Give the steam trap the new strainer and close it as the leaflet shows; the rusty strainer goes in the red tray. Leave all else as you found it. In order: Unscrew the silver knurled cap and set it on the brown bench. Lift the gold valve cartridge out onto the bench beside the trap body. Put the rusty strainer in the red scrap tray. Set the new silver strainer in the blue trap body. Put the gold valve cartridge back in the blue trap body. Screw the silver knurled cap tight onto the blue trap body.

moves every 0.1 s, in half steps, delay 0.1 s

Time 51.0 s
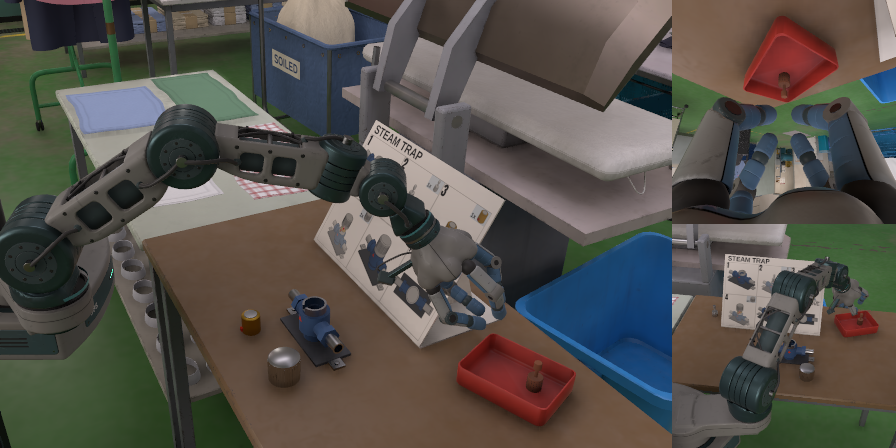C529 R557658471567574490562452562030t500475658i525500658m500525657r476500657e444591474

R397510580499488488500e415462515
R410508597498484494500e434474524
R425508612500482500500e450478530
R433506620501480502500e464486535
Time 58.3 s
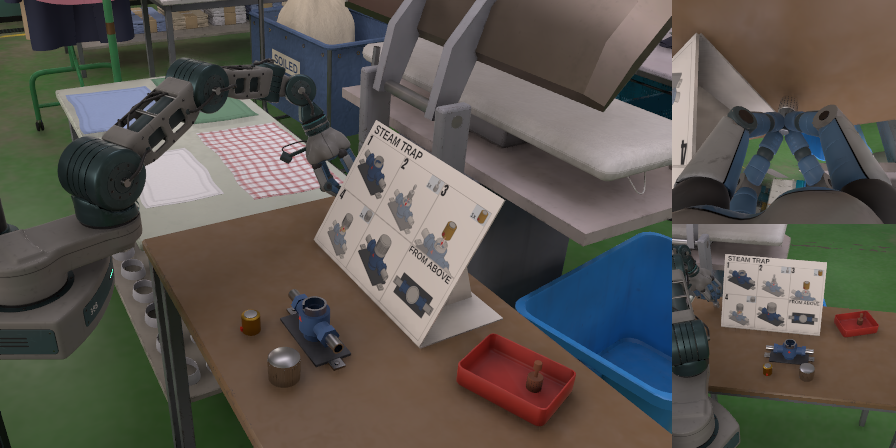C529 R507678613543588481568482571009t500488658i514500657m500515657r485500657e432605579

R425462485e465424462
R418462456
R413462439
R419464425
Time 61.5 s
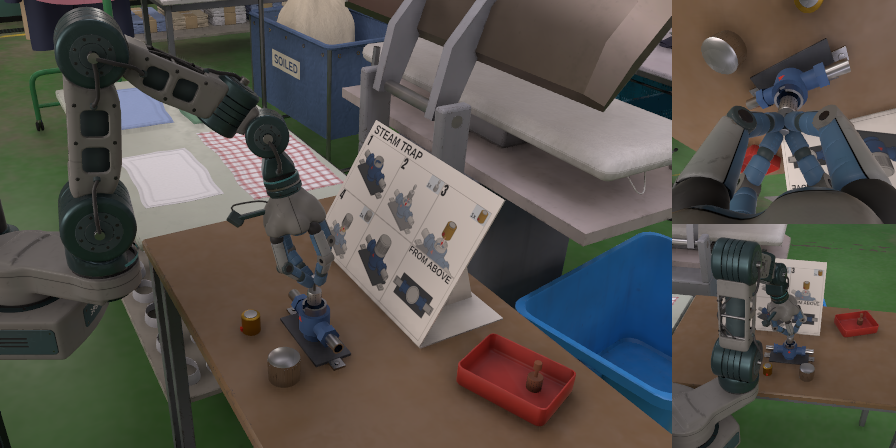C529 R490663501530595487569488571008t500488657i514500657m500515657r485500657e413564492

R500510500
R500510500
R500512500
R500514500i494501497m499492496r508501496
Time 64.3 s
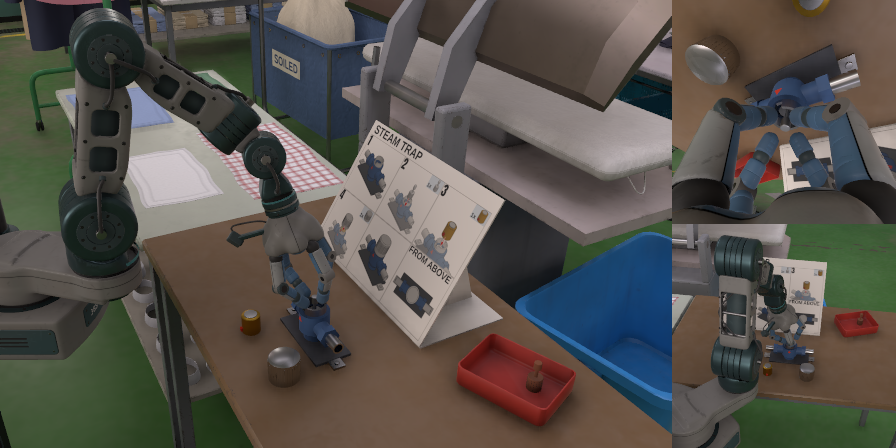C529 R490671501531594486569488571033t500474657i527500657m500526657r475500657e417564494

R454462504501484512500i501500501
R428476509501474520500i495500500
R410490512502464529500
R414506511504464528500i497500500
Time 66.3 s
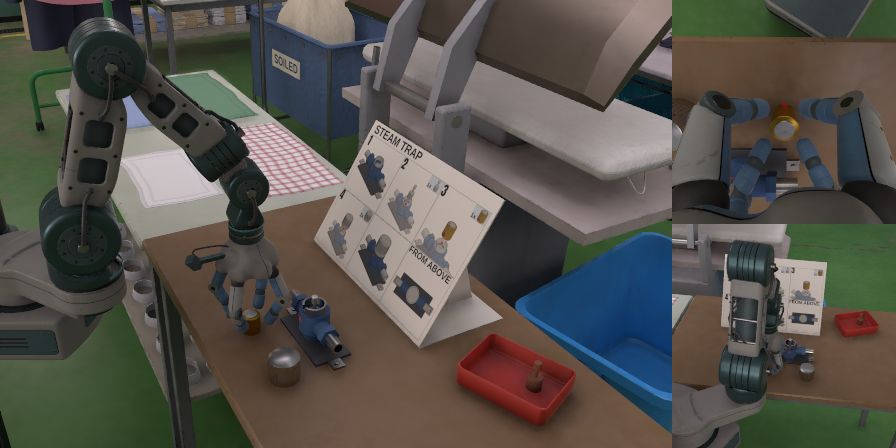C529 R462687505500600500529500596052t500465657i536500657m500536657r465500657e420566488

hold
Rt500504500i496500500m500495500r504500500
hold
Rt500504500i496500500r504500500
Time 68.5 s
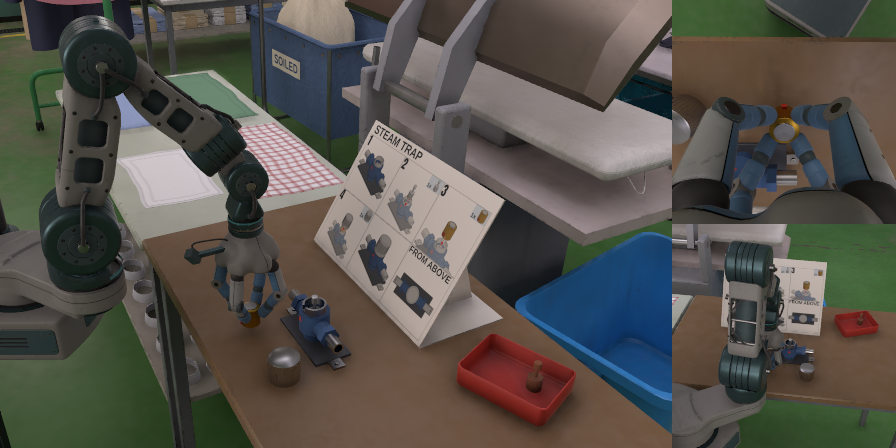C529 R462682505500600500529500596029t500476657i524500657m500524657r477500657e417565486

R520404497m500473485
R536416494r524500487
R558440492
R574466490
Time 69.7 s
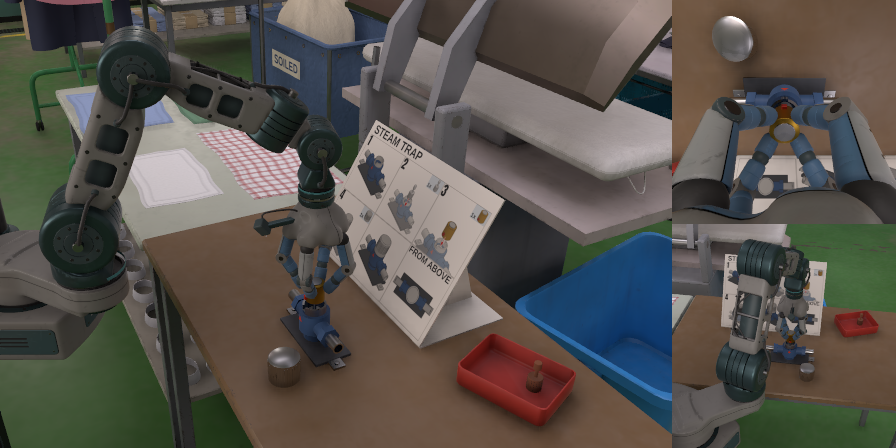C529 R492667500499600500529500596028t500476656i524500657m500524657r477500656e429569487

hold
hold
R500500500500502500500
R500502500
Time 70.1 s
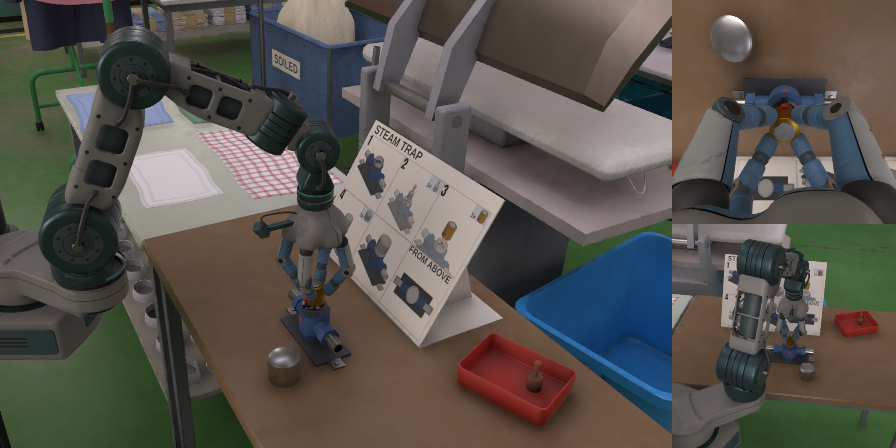C529 R491668500500600500529500596028t500476656i524500657m500524657r477500656e429569487

R500504500
R500504500
R500504500500492500500
R500504500500486500500
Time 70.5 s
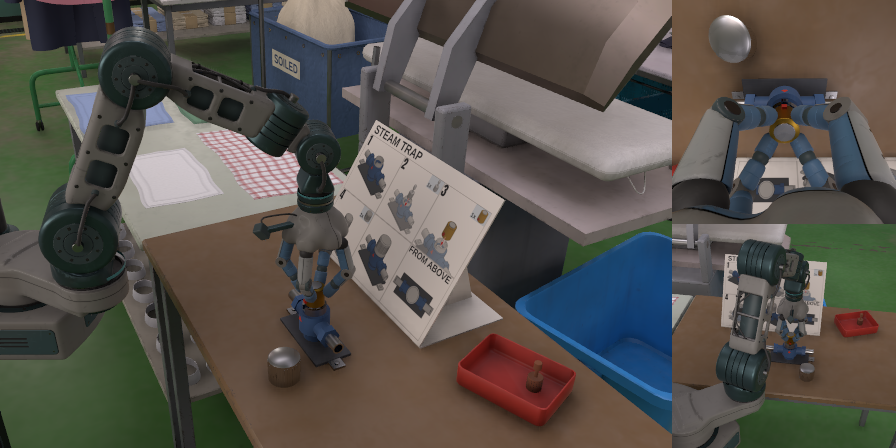C529 R491669500500600500529500596028t500476656i524500657m500524657r477500656e429569487

R500504500500506500500
R498502501500526500500
R498502501500508500500
R500502500501482502500
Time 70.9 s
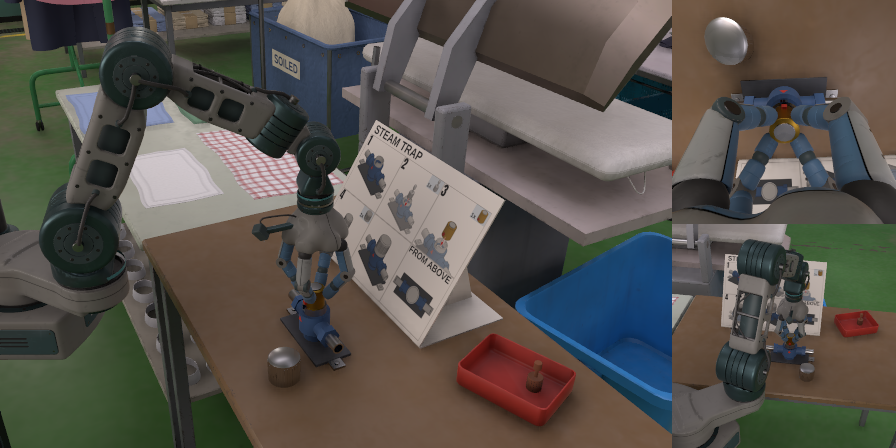C529 R491670501500600500534500594028t500476656i524500657m500524657r477500656e430569487

R500502500501486502500
R500500500500504500500
hold
hold
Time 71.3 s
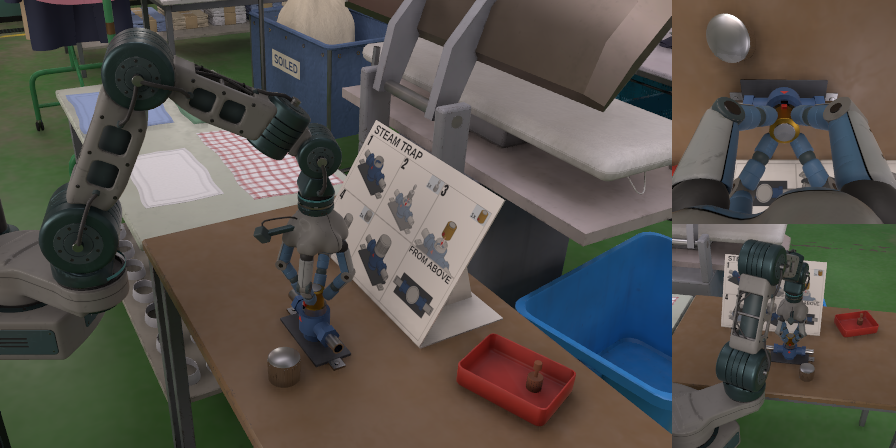C529 R491670501499600500529500596028t500476656i524500657m500524657r477500656e430569487

hold
R500502500
R500506500
R500508500500498500500t500516493i474500485m501473485
R500506500
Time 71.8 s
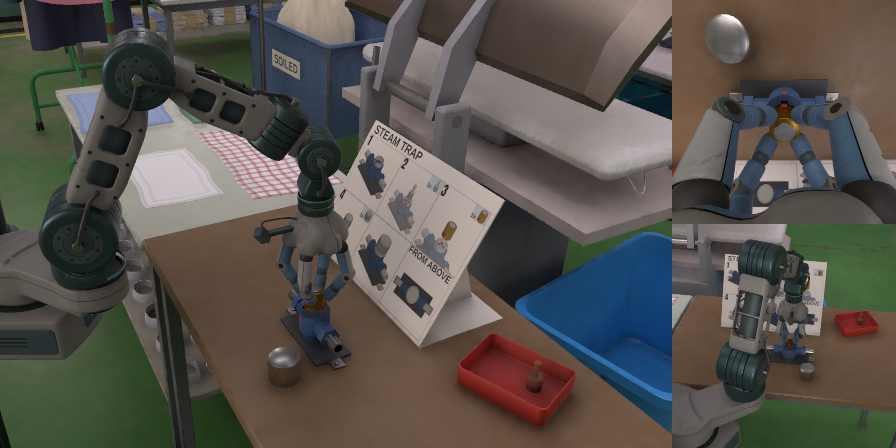C529 R491671501499600500529500596028t500476656i524500657m500524657r477500656e431570488

R500504500500502500500
R500502500500508500500
R500502500500502500500
R498502501500494500500
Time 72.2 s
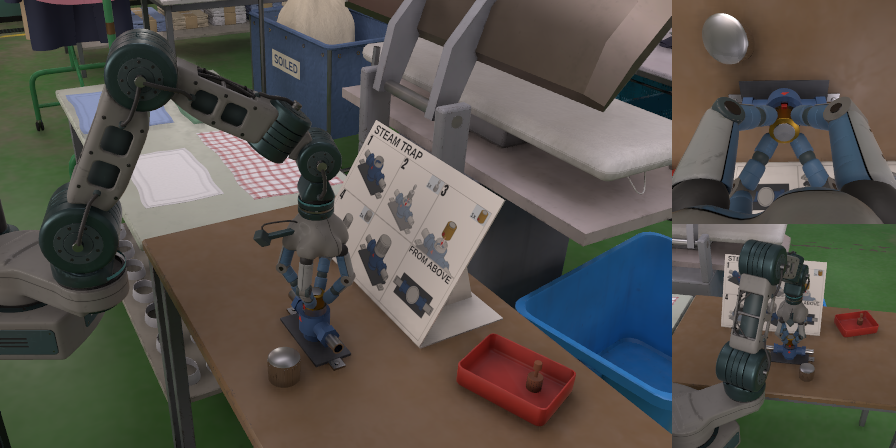C529 R491672501499600500531500595028t500476657i524500657m500524657r477500656e431570488

R498502499500496500500
R500502500500502500500
hold
hold
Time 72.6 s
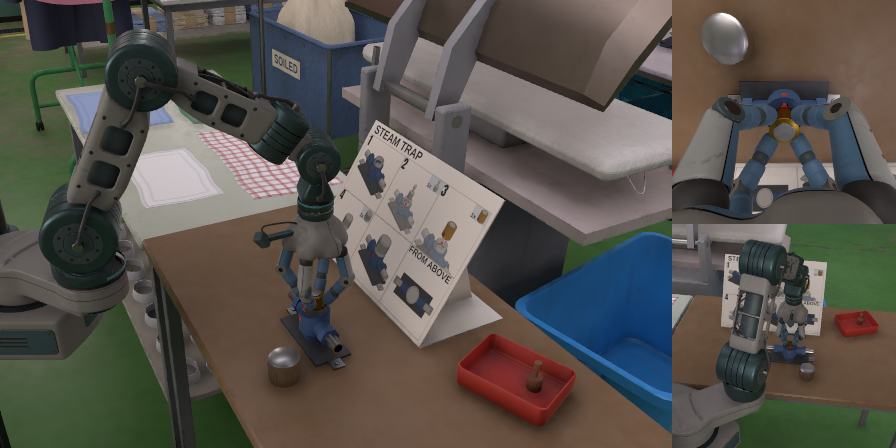C529 R491673500499600500530500595028t500476657i524500657m500524657r477500656e431570488

hold
R500502500t500508497i486500494m501486494r512500495
Rt500500499i501500500m500499500r501500500
Rt500498500i502500500m500502500r498500500
Rt500496500i504500500m500504500r496500500
Rt500494501i506500500m500508500r493500500
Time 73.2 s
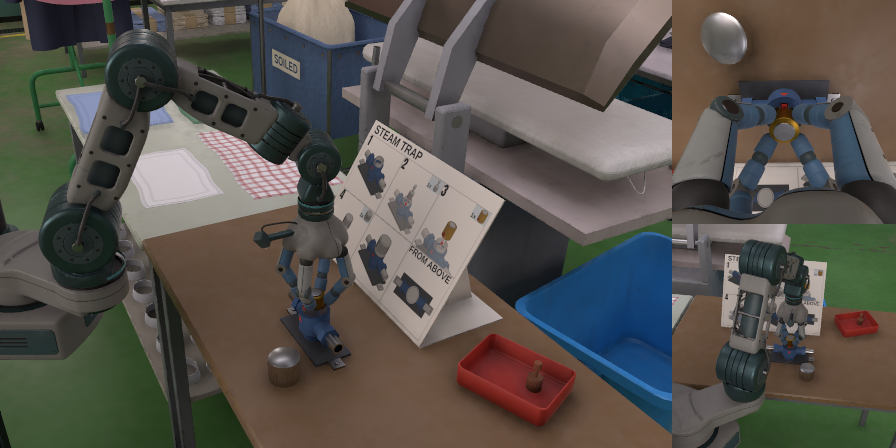C529 R491673501499600500530500595033t500474657i527500657m500526658r475500657e431570488

Rt500493500i506500500r493500500
Rt500496500i504500500m500505500
hold
R499488498t500489500i511500500m500511499r488500500
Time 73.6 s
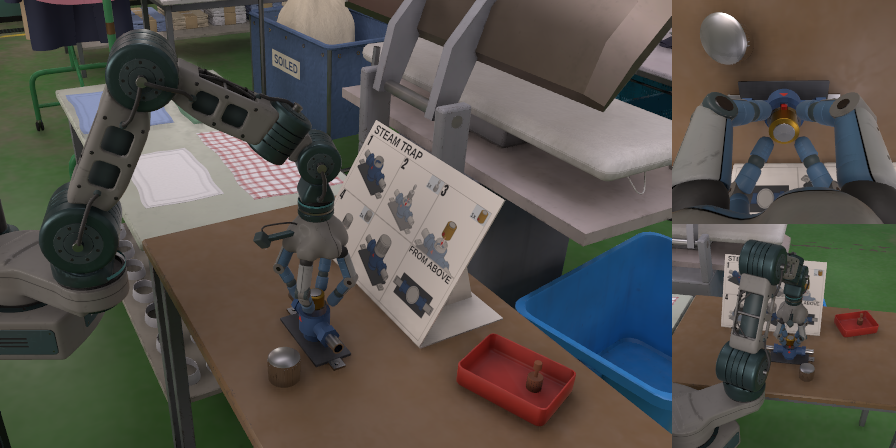C529 R491673501499600500530500595046t500467657i532500657m500533658r468500657e432570488

R496468495t500486501i514500501m500514500r486500501
R491452484500496500500t500488500i512500500
R485450467500490500500
R475462445500484500500
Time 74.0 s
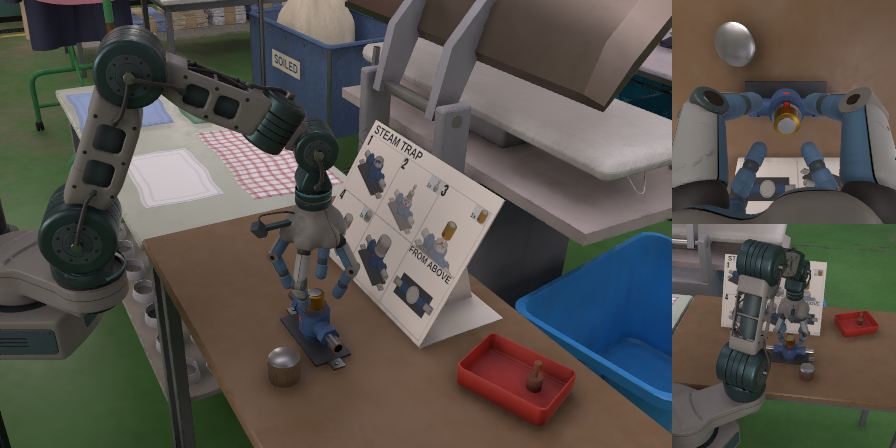C529 R490666498500600500528500596072t500454658i545500658m500545658r455500658e428568486

R464478423500476500500
R458496414500472500500
R461508419500472500500
R471526438500476500500
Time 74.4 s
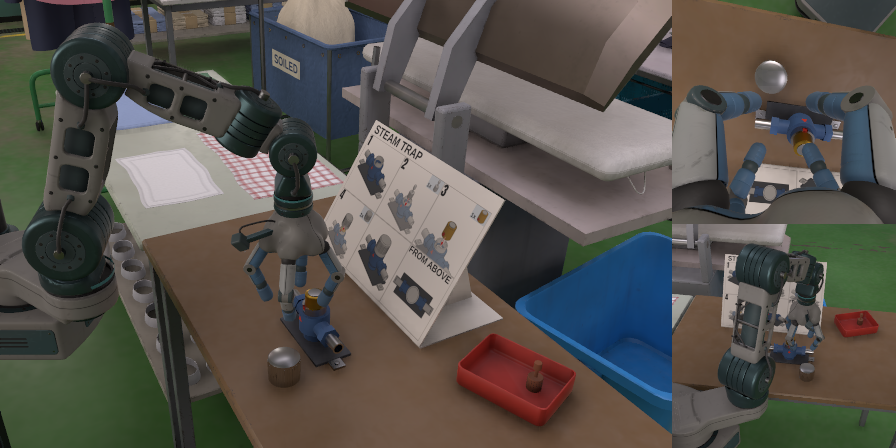C529 R482662482500600501511499599074t500453657i546500657m500546658r454500658e419566478

R480550458498478501500
R489562476498482501500
R495562489500488500500
R498546499500492500500
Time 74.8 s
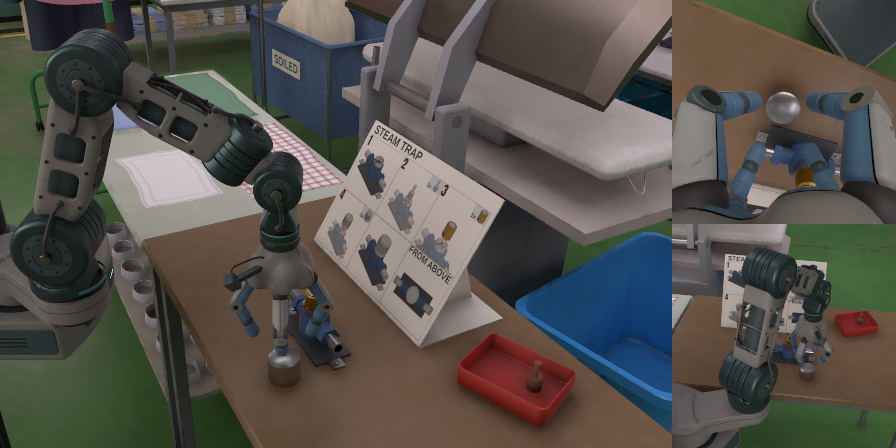C529 R479673474500600500495500600074t500453657i546500657m500546658r454500658e418567474

R500520500
hold
R500498500
hold
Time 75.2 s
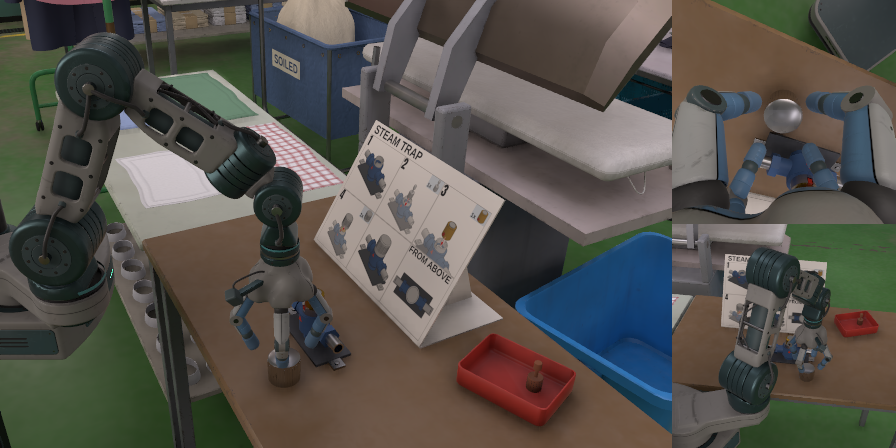C529 R479677474500600500493500600074t500453657i546500657m500546658r454500658e422568474

R501510502
R503524503
R503538503
R502546501
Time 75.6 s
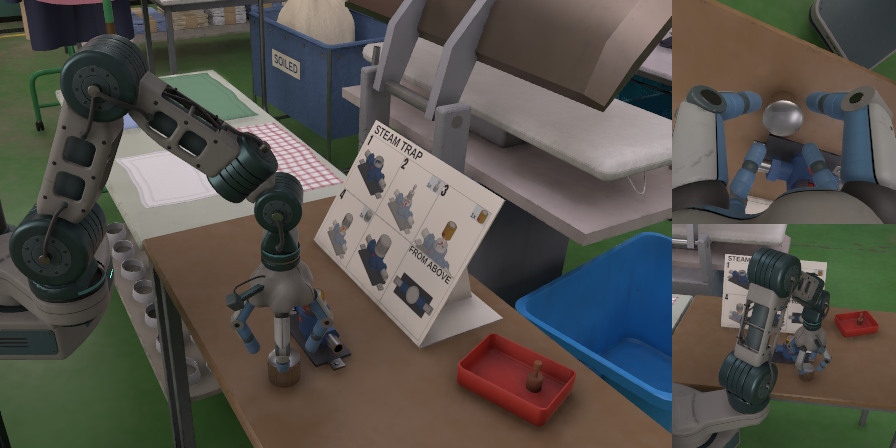C529 R479680474500600500493500600074t500453657i546500657m500546658r454500658e423568474

R500542500499500498500
R500530500
R500516500
hold
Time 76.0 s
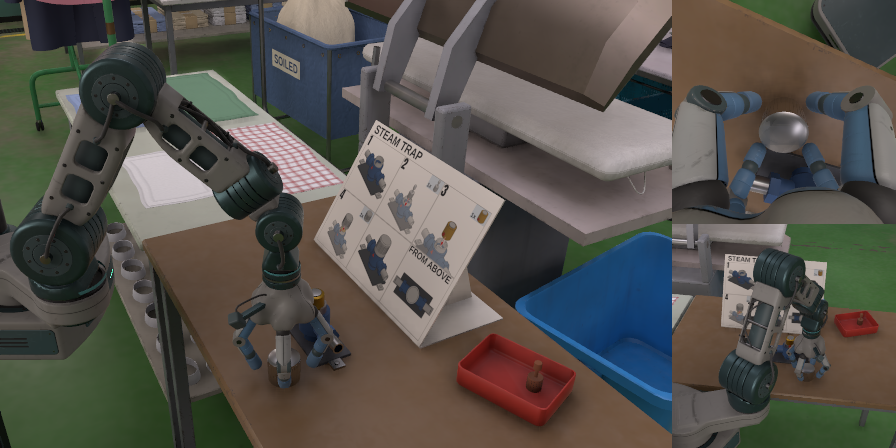C529 R479688474500600500493500600074t500453657i546500657m500546658r454500658e429571474

hold
Rt500505500i495500500m500495500r506500500
hold
Rm500495500r506500500
Rt500505500i495500500m500495500r506500500
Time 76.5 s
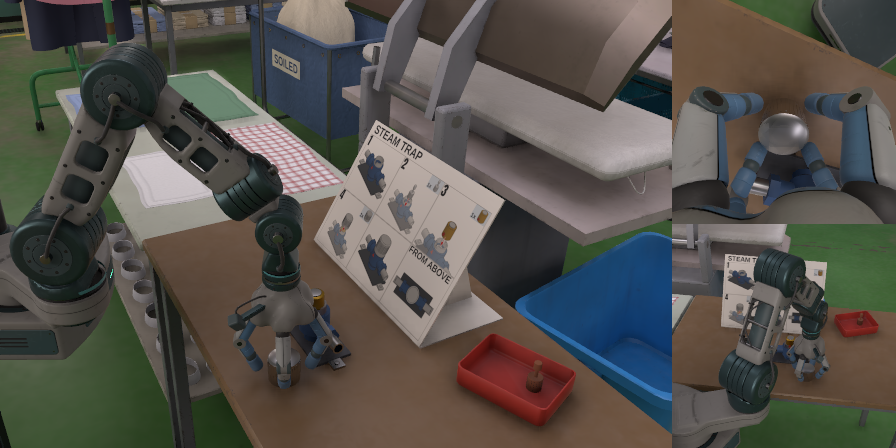C529 R479689474500600500493500600067t500457657i543500657m500543658r458500658e429571474

Ri495500500m500495500r506500500
Rt500504500m500495500r506500500
Rt500504500i495500500m500495500r506500500
Rt500504500i496500500m500495500r506500500
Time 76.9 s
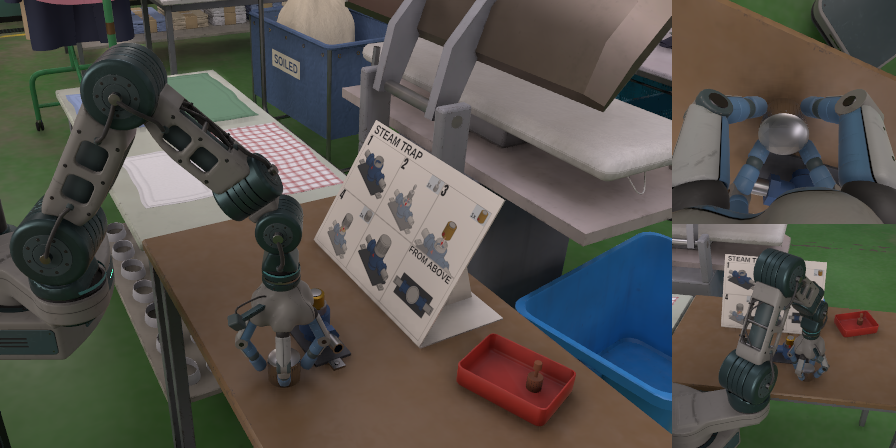C529 R479689474500600500493500600057t500462657i538500657m500538658r464500658e429571474

Rt500504500i496500500m500495500r501500499
Rt500499500i501500500m500498500r500500499
Rt500503499i495500498m500495498r507500497
Rt500506498i490500497m500491497r513500496
Rt500508498i488500497m500489496r515500496
Ri489500497r513500496
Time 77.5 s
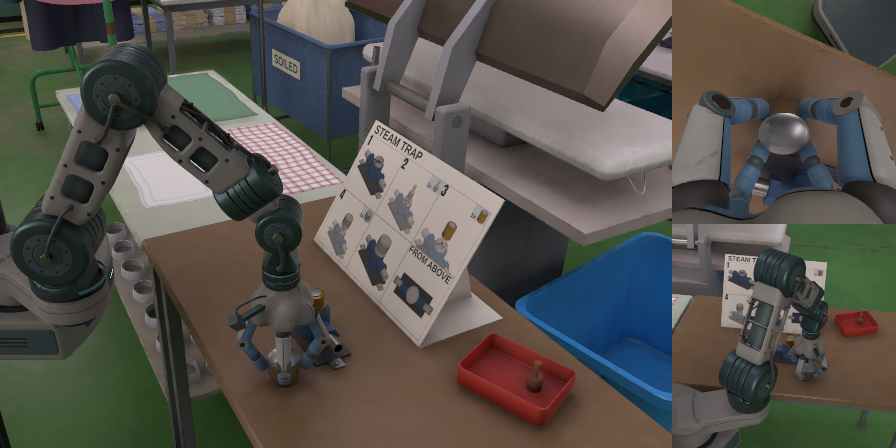C529 R479689474500600500493500600050t500465657i535500657m500533657r467500657e429571474

hold
Rt500506498
hold
R500496500t500509497i486500495m500486495r516500494
R500480500t500517493i474500488m500474488r528500487
R500458500500494500500t500525489i462500480m500463480r539500479
R500430500500470500500t500524489r539500478e454484490
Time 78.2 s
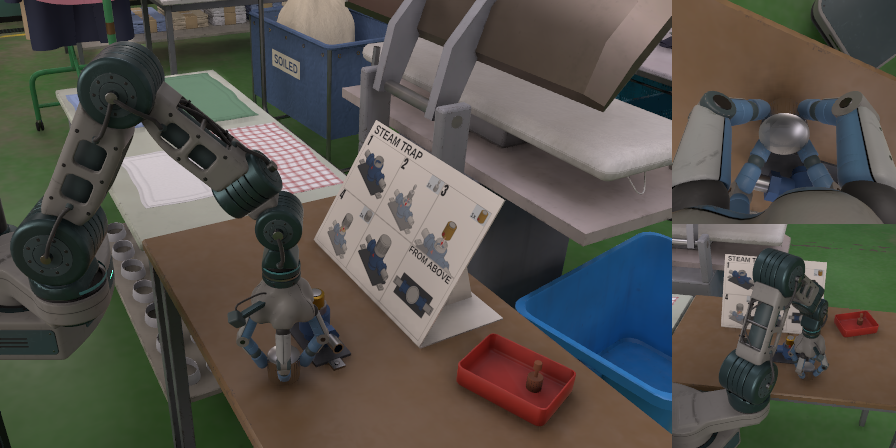C529 R479686474500600500492500600047t500466657i534500657m500533657r468500657e428571474

R501408502500440500500m500463480
R504404507500418500500
R509414518501406502500
R516432535499402502500
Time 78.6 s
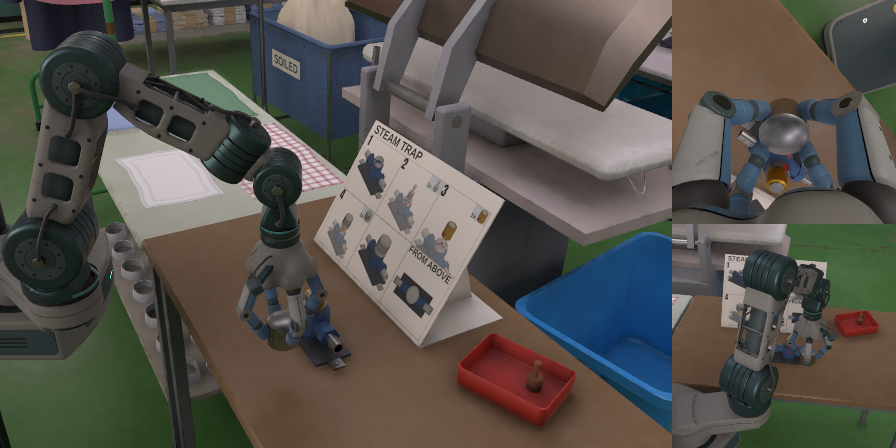C529 R480668476501600500448500586047t500467656i534500657m500532657r468500657e417567472

R522448550500404500500
R532468570500406500500
R537486583500410500500
R535500582500434500500
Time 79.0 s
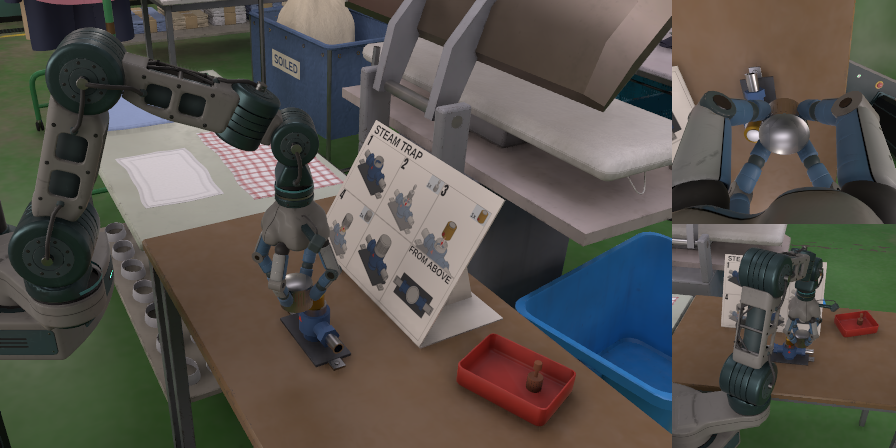C529 R485658488500600500405500531047t500467656i534500657m500532657r468500657e417567476

R530508571500464500500
R519518547500486500500
R511524524
R504516507
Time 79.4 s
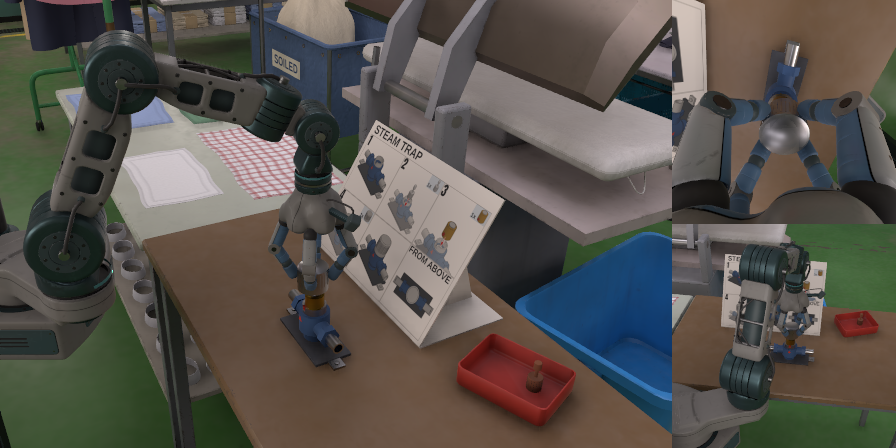C529 R491661500499600500400499506047t500467656i534500657m500532657r468500657e425569483

hold
hold
hold
R500508500502500499500
R502516499502500501500
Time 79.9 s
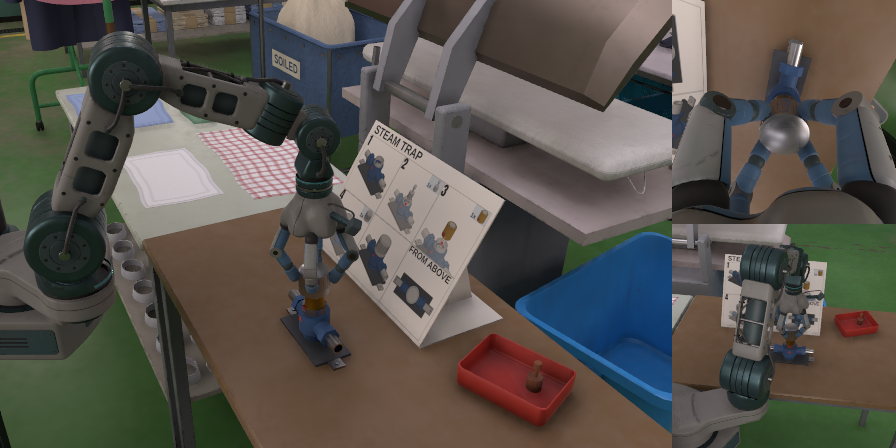C529 R491663501500600500400500507047t500467656i534500657m500532657r468500657e427570483

R502520499
R500520500
R500518500
R500514500500502500500
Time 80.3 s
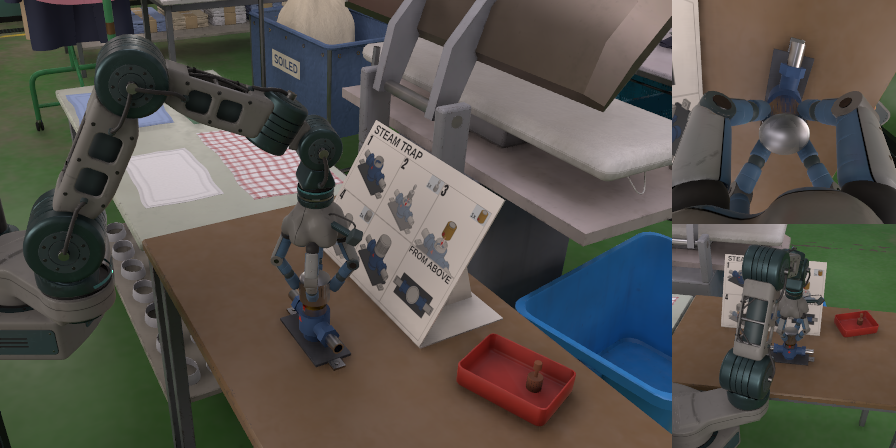C529 R491667501499600501400499507047t500467656i534500657m500532657r468500657e429571483

R499512498500512500500
R500508500500516500500
R500504500500494500500
R500504500500472500500
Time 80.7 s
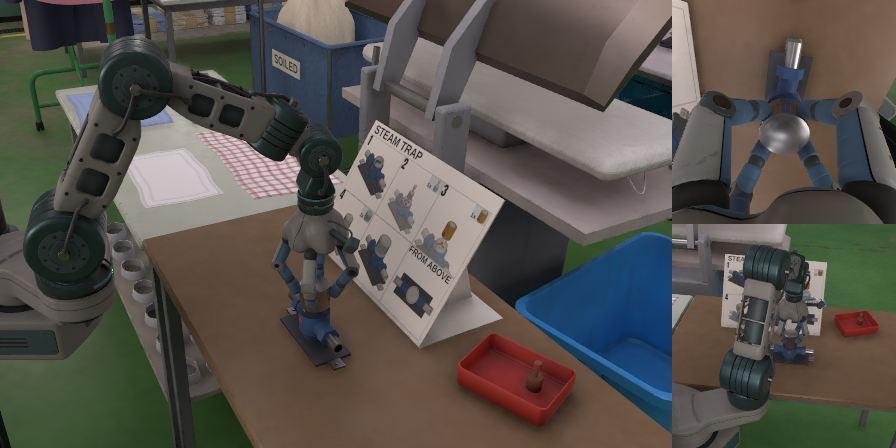C529 R491670501499600501401499513047t500467656i534500657m500532657r468500657e430571484

R500504500500492500500
R500504500500520500500
R498504501500514500500
R498506501500494500500
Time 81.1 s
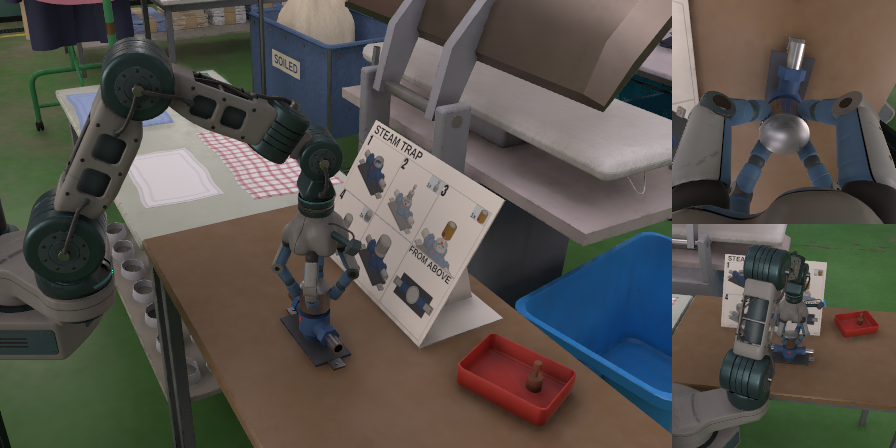C529 R491671501499600501401499512047t500467656i534500657m500532657r468500657e430572484

R500504500500490500500
hold
hold
R500500500500544500500
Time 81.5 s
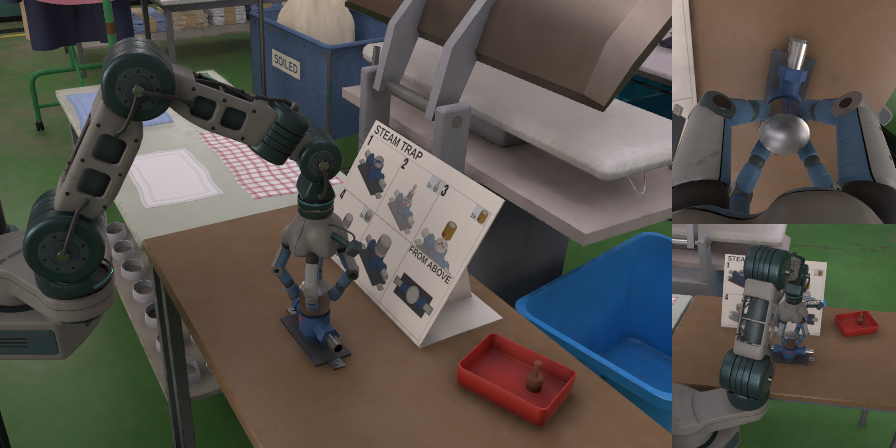C529 R491672501499600501400499507047t500467656i534500657m500532657r468500657e431572484

R502500499500590500500
R502500499501610502500
R502500499499612502500
R502500499499612502500
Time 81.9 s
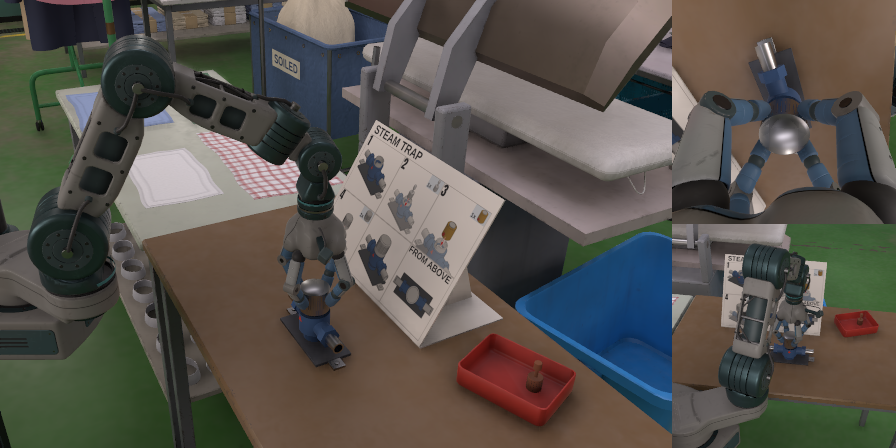C529 R491672501499600502424498565047t500467656i534500657m500532657r468500657e431571485

R502500499499612502500
R499500498499610502500
R499500498499610502500e501500502
R499500498499612502500
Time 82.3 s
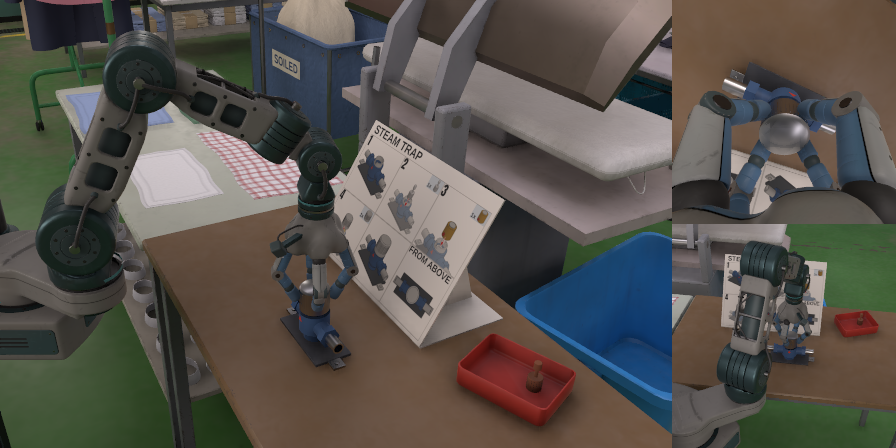C529 R491672501499600501496499600047t500467656i534500657m500532657r468500657e431570487

R499500498499612502500
R499500498499612502500
R499500498501612502500
R500500500501612502500
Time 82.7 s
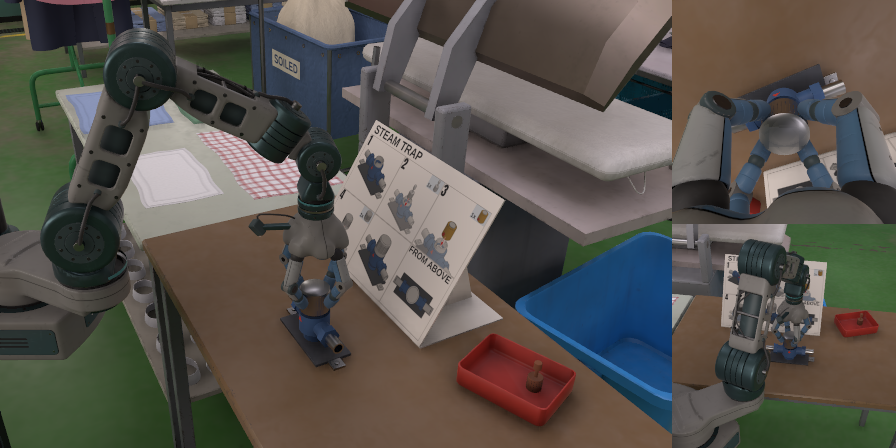C529 R491672500500600501571500570047t500467656i534500657m500532657r468500657e431570488

R500500500501612502500
R498500501501610502500
R498500501501610504500
R498500501501612504500
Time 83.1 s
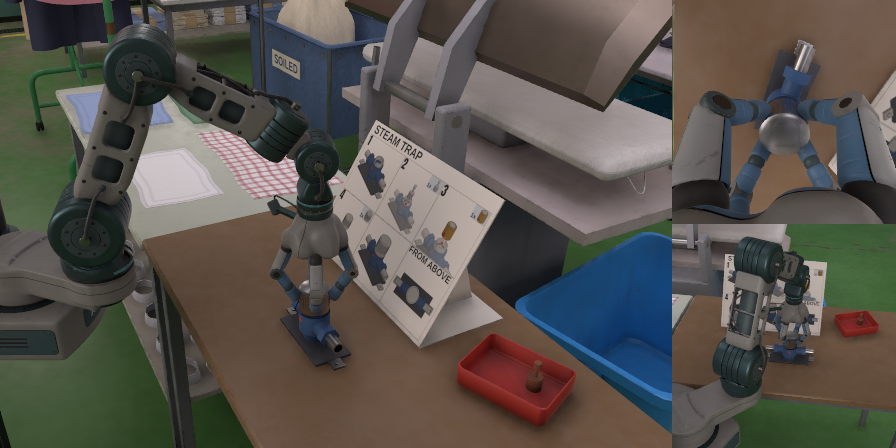C529 R491672500500600501600500496047t500467656i534500657m500532657r468500657e431569490

R498500501499612502500
R498500501499612502500
R500500500501612502500i462499480m500463479r538499480e502498506
R500500500501610502500
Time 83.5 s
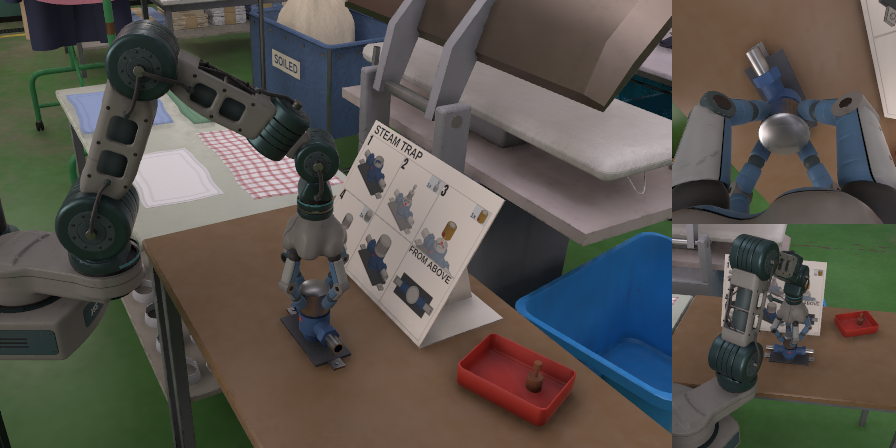C529 R491672500499600501564501423047t500467656i534500657m500532657r468500657e431568494

R500500500501610502500
R501500502501612502500
R501500502500612500500
R501500502500612500500
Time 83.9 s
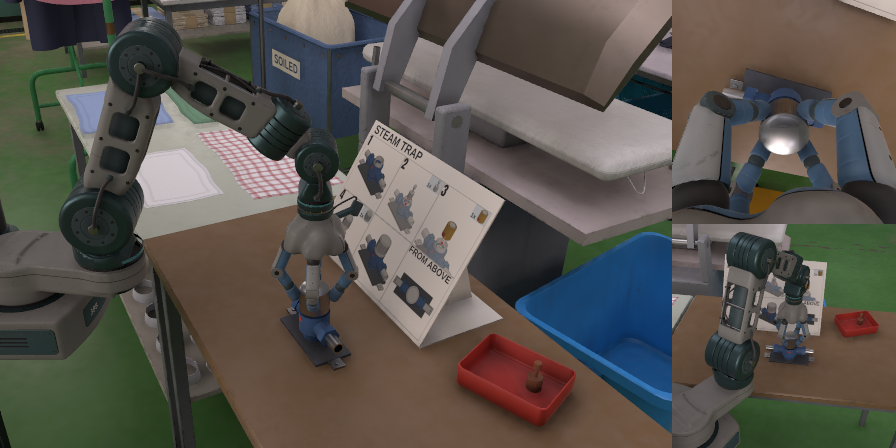C529 R491672500499600501487501401047t500467656i534500657m500532657r468500657e431568496

R501500502501612502500t500518493i471499486m500471486r530499486
R501500502501610502500t500506498i490500496m500490496r511500496
R501500502498602501500t500499500i501500500m500501500r499500500
R501500502498566501500t500497500i503500500m500503500r497500500
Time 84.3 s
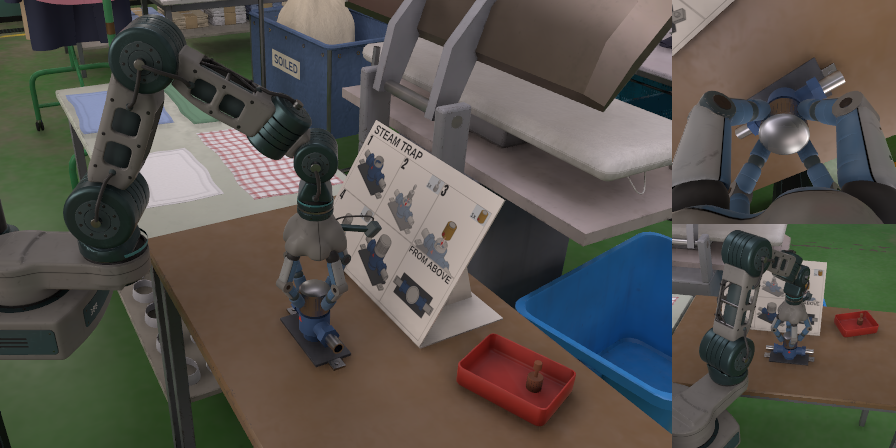C529 R491672501499600501419500442048t500466657i535500657m500533657r467500658e431568500

R500500500500518500500t500495500i504500500m500504500r495500500
R499500498502458499500i503500500
R499500498502414499500t500499500
R500500500502394499500t500499500m500503500r496500500e502502477
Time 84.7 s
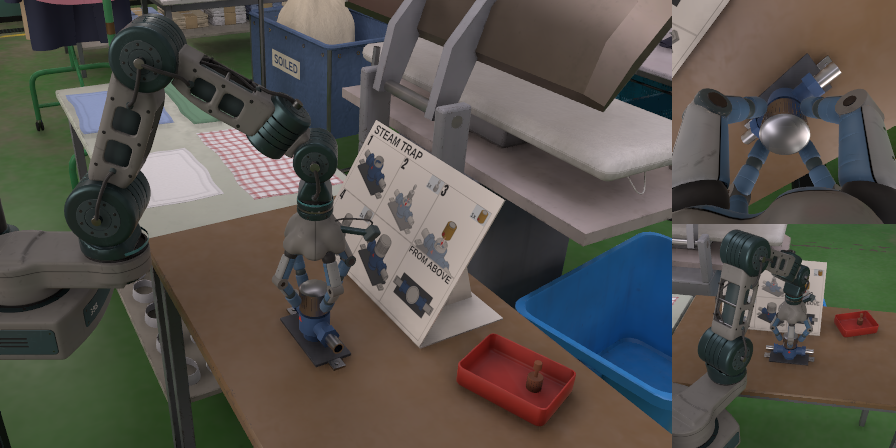C529 R491672501499600501420500440057t500461657i539500657m500537657r463500658e431568501

R502500499501390498500i501500500m500503500
R501500498501390498500t500498501
R500500500499390498500i501500501
R500500500500390500500
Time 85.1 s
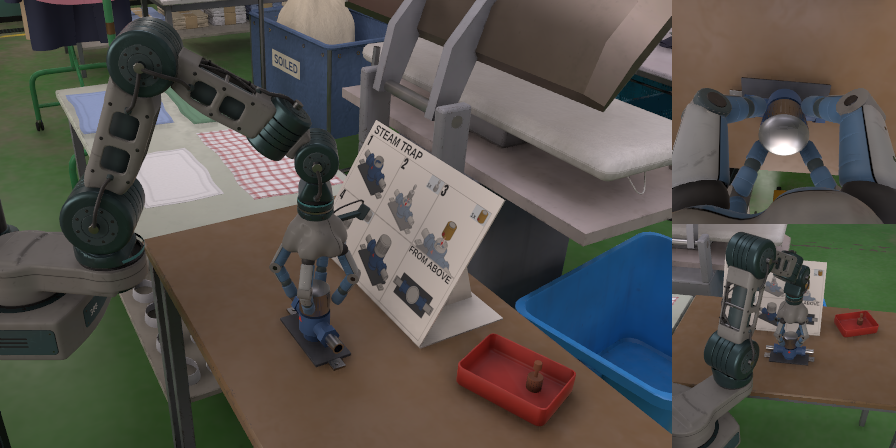C529 R491672501499600501489501401061t500460657i540500657m500540657r460500658e431568497

R500500500502390499500i501500500m500501500
R499500498502390499500
R500500500501390498500
R500500500502390499500
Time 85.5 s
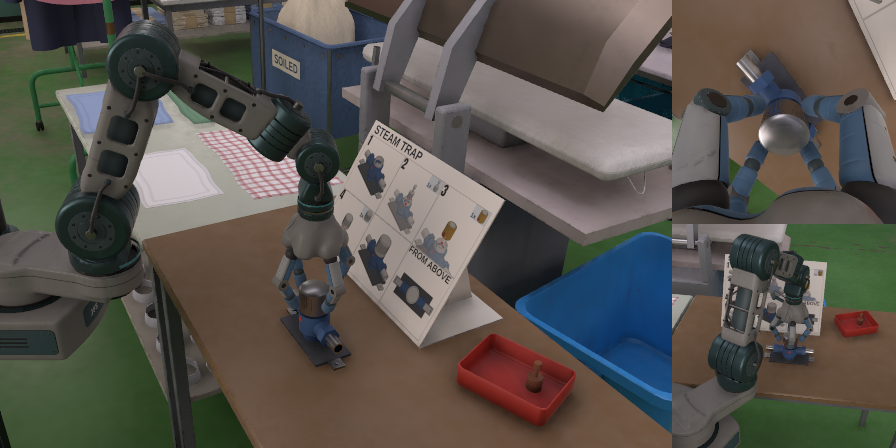C529 R491672501499600501565502424062t500459658i541500657m500541657r459500658e431568494

R500500500502392499500
R500500500502392499500
R500500500501390498500
R500500500501390498500
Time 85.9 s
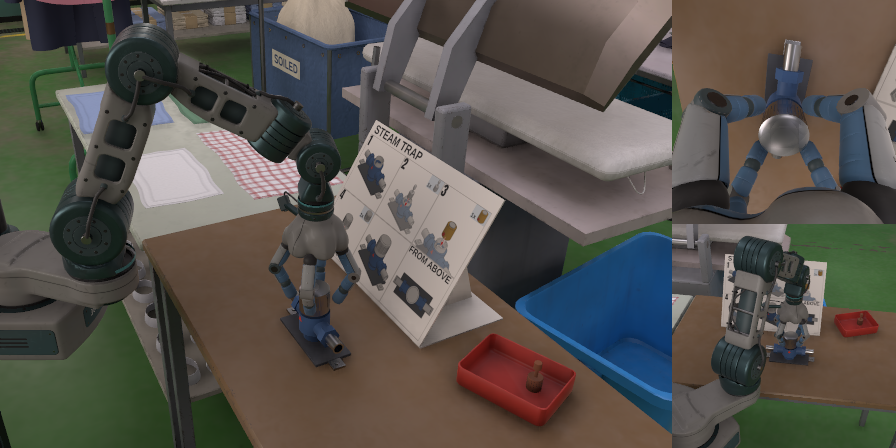C529 R491672501499600502600501495063t500459658i541500657m500541657r459500658e431569491

R500500500501390498500
R500500500500390500500
R500500500500392500500
R500500500501392498500
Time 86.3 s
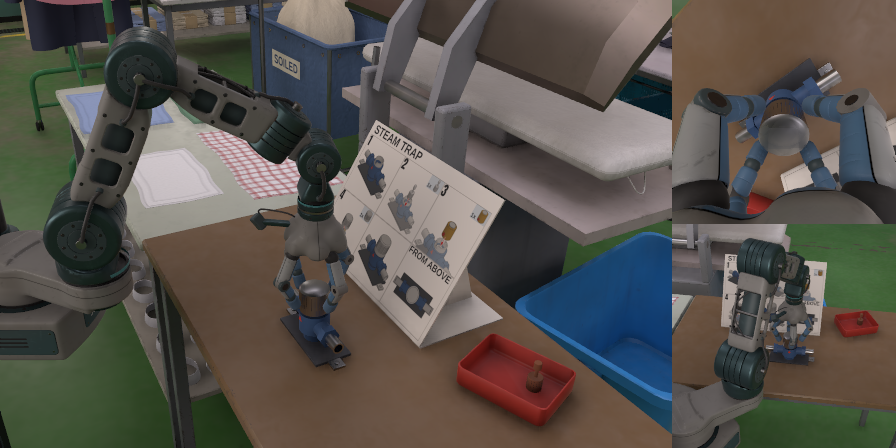C529 R491672501499600501572500569063t500459658i541500657m500541657r459500658e431569489

R500498500501390498500t500505500i496500500m500496500r506500500
R500498500501390498500
R500500500500398500500t500505500i496500500m500496500r506500500
R500500500500436500500t500505500i496500500m500496500r506500500
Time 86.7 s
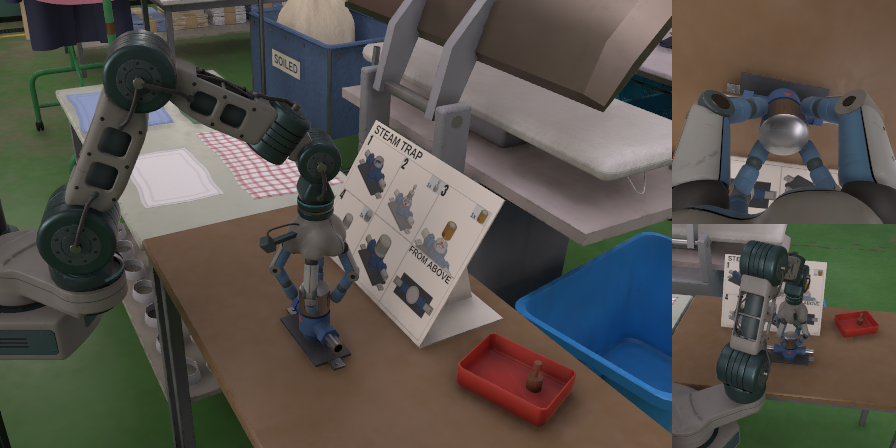C529 R491672501499600502500498600055t500463658i538500657m500538657r464500658e431570487

Rt500505500i496500500m500496500r502500500
R498500501500496500500t500501500i496500500m500496500r501500499
Rt500505498i493500498m500493498r510500497
Rt500515494i479500492m500479492r525500490
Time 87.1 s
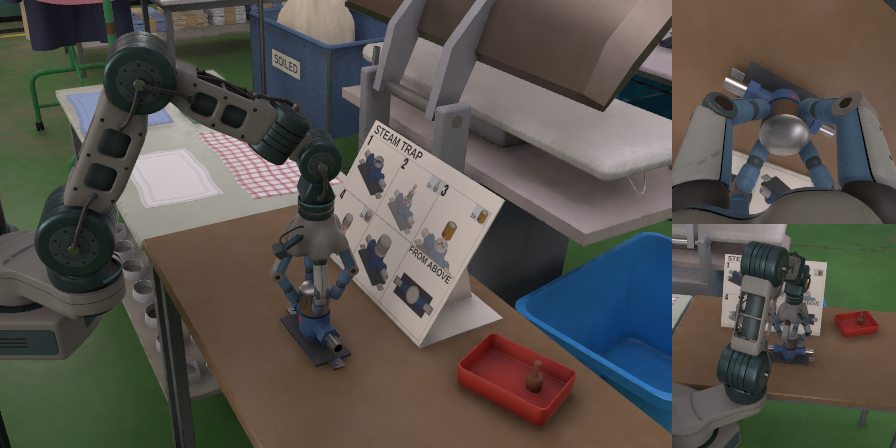C529 R491672500499600501480498598051t500465658i535500658m500536658r465500658e431570486

R500500500500508500500t500524489i467500483m500466483r538500481
R500500500500546500500t500526487i463500480m500463480r540500478
R500500500500586500500e500500500
R501500502498606501500
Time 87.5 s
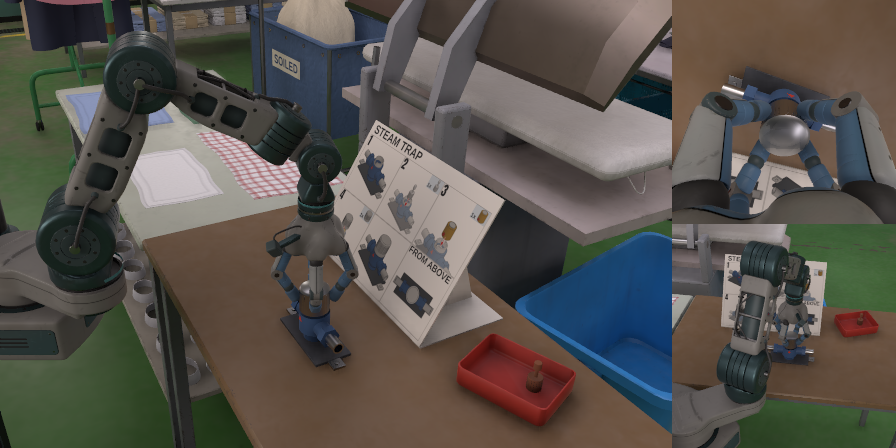C529 R491672500499600502503498600047t500468657i533500657m500534657r467500657e431570487

R501500502499610502500t500525489
R501500502499610502500
R500500500499610502500
R500500500499610502500
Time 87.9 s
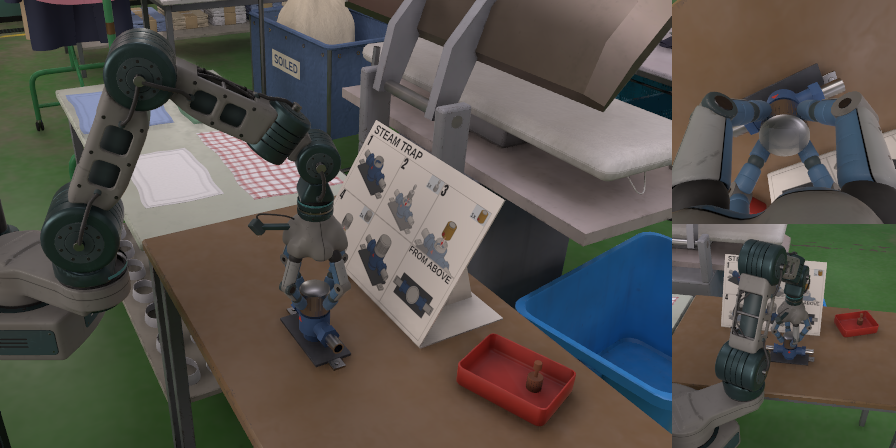C529 R491672500499600501574500567047t500468657i533500657m500533657r467500657e431570488

R500500500499610502500
R500500500499610502500
R500500500501610502500
R500500500501610502500
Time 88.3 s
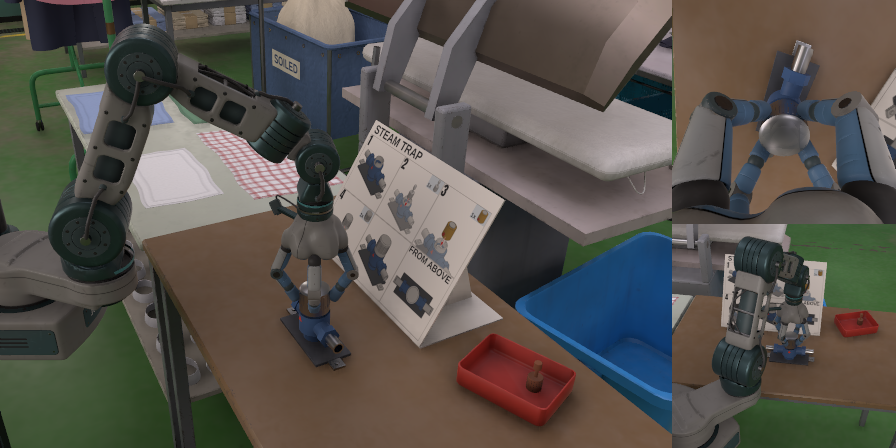C529 R491672501499600501600501491047t500467657i533500657m500533657r467500657e431569491

R500500500499610502500
R500500500499610502500e504500507
R500500500501610502500
R502500499501610502500
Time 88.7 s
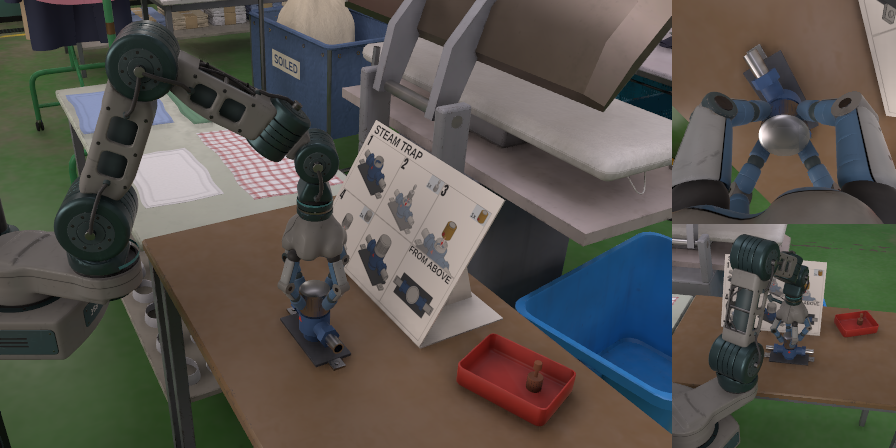C529 R491672501500600501562501422047t500467657i533500657m500533657r467500657e431568493

R500500500501610502500
R500500500501610502500
R500500500501610502500
R500500500501610502500
